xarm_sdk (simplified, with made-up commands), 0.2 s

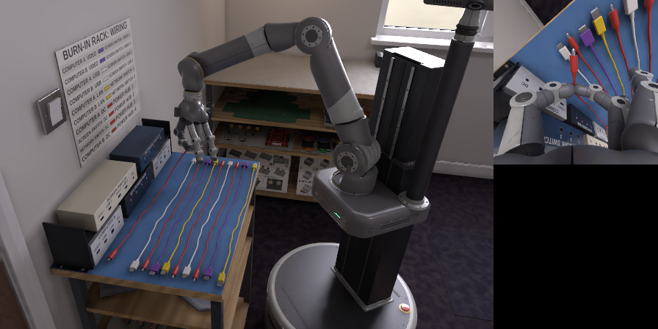R 520 -323 74, 16 17 -97, -38 92 10, 0, tips 0 -13 158, 30 100 174, 0 6 161, -30 100 174. Base. Camera 811 856 756, -34 -78 -52, -92 38 3
arm.set_servo_cartesian([519.6, -323.0, 74.3, 174.1, 12.2, -159.1])
arm.set_gripper_position(0)
arm.move_thumb(0.0, -12.9, 158.3)
arm.move_index(30.3, 99.9, 173.6)
arm.move_middle(0.0, 6.4, 161.5)
arm.move_ring(-30.3, 99.7, 174.1)
base.move(0.0, 0.0, 0.0)

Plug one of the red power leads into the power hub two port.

arm.set_servo_cartesian([497.7, -322.3, 75.0, 172.9, 8.3, -151.8])
arm.set_gripper_position(1)
arm.move_thumb(0.0, -7.9, 155.3)
arm.move_index(30.3, 97.9, 174.6)
arm.move_middle(0.0, -1.6, 156.5)
arm.move_ring(-30.3, 97.7, 175.1)
base.move(0.3, 0.0, 0.0)
